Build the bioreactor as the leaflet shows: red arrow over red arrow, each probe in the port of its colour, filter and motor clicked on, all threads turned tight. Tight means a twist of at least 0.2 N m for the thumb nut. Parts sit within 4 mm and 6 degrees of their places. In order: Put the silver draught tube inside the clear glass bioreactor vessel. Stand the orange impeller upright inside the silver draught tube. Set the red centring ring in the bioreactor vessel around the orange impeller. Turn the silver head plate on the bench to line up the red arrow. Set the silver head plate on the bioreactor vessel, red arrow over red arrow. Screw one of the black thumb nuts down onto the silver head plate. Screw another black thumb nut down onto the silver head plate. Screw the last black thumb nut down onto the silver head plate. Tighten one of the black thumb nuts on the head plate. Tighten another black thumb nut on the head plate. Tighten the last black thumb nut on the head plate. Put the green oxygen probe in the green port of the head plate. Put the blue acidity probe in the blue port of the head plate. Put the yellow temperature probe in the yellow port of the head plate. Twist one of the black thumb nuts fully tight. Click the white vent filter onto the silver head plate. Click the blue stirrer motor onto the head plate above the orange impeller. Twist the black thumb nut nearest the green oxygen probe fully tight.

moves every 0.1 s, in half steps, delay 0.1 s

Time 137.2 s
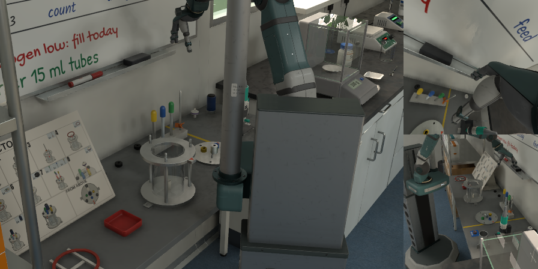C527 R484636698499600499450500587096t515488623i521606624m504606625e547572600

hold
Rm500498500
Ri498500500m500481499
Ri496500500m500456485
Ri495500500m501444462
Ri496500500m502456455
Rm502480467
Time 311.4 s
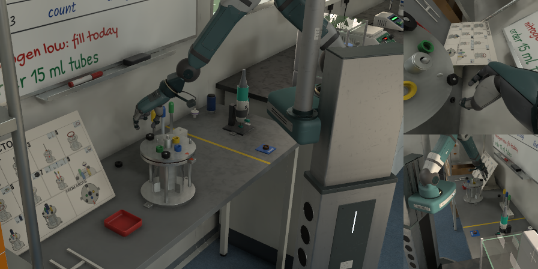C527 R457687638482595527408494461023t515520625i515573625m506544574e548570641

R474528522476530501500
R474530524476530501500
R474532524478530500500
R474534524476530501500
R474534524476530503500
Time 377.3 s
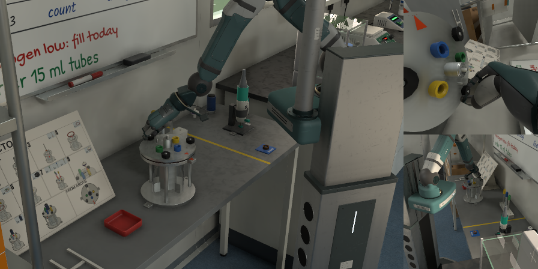C527 R462690628461583540428500430011t516528624i518563625m507544564e548571635

R496498501478524482500
R496498501478524484500
R496496503481524485500
R496496503484522489500t507531488i504474489
R498496502488516492500
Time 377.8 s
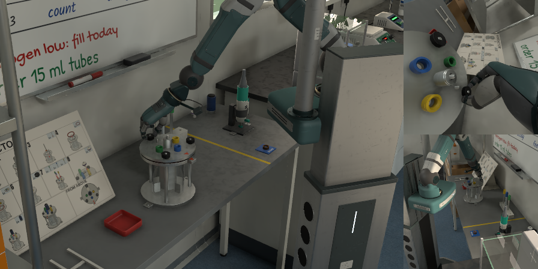C527 R462690628481593530415500447011t512528624i516562624m507545563e548570636

R498498502493510495500t509530489i504475490
hold
R500498502
Rt510529489i504478491
Rt513528490
Rt516528490
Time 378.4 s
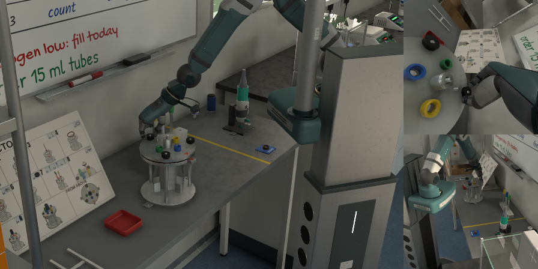C527 R462690628485595527412500452011t512528624i515562624m507545563e548570636

hold
Rt514527489
hold
Rt511527490
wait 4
R501498504496506499500
R501498504493512497500
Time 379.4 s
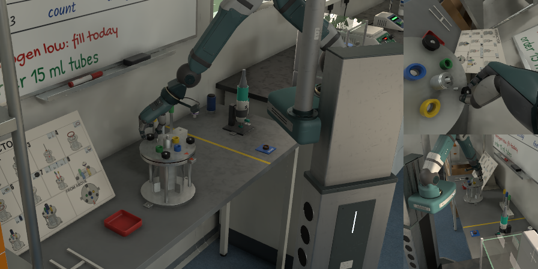C527 R462690628485595527412500452011t519528624i515562624m507545563e548570636

R499498504489516496500
R499498506487520494500
R499498506487518494500
R499498506489516496500
hold
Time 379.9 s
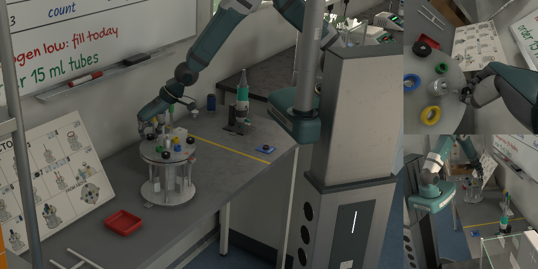C527 R462690628493598520407500463011t518527624i515562624m507545563e548571637

hold
hold
R501498504496508499500
R499498506491514498500
R499498506487518496500
R500498508487522496500
